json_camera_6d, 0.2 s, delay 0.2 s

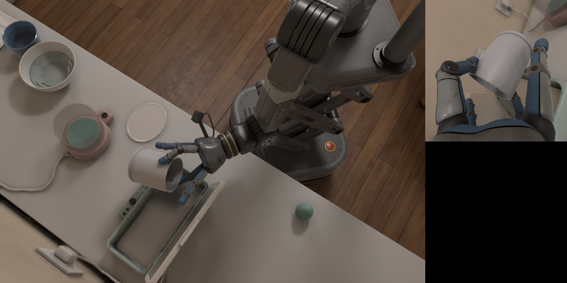R -95 67 833, -91 41 -9, 18 56 81, 71, tips 0 -46 123, 81 0 120, 0 39 123, -81 0 120. Camera 950, 0 -34 -94
{"arm": {"position": [-0.095, 0.067, 0.833], "rotation": [-0.383, -0.714, 0.586, 0.179, 0.565, 0.805], "gripper": 0.071, "thumb": [0.000, -0.046, 0.123], "index": [0.081, 0.000, 0.120], "middle": [0.000, 0.039, 0.123], "ring": [-0.081, 0.000, 0.120]}}

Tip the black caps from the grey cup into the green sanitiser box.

{"arm": {"position": [-0.119, 0.098, 0.846], "rotation": [-0.462, -0.825, 0.324, 0.032, 0.350, 0.936], "gripper": 0.057, "thumb": [0.000, -0.026, 0.119], "index": [0.085, 0.000, 0.117], "middle": [0.000, 0.012, 0.115], "ring": [-0.085, 0.000, 0.117]}}
